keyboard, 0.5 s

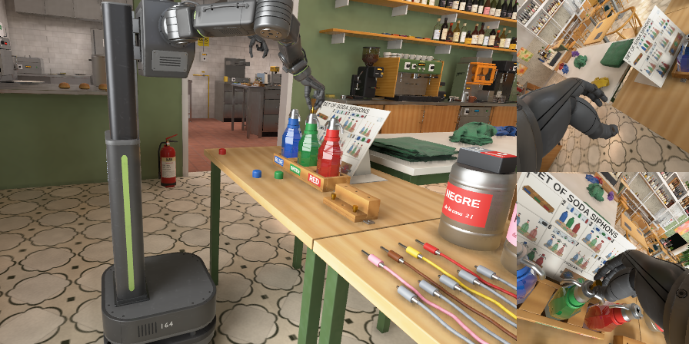R 207 108 1277, 4 100 4, 97 -5 23, 5, tips 13 30 105, 22 49 106, 5 46 104, -9 36 47, -18 35 43. L -7 -82 1775, 0 100 -1, -100 0 5, 44, tips 13 -11 104, 20 -68 106, 6 -67 105, -9 -34 56, -18 -33 50. Base. Camera 1123, 1 28 96, 100 -5 0

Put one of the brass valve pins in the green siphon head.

R> f10 x5 middle 0 1 1
